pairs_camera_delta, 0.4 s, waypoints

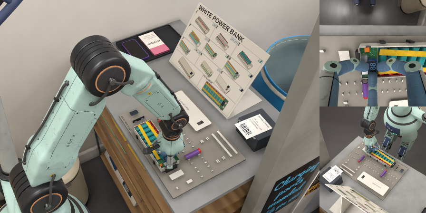R 31 180 1211, -4 62 79, -1 -79 62, 15, tips 0 -17 133, 14 9 133, -12 7 132. Base. Camera 1062, 0 -67 -74

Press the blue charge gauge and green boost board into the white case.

position x=+0 y=-3 z=-4 grip=-15 thumb thumb_x=+0 thumb_y=+7 thumb_z=-4 index index_x=-9 index_y=-7 index_z=-7 middle middle_x=+6 middle_y=-3 middle_z=-4 | base forward=+0 left=+0 turn_left=+0.0
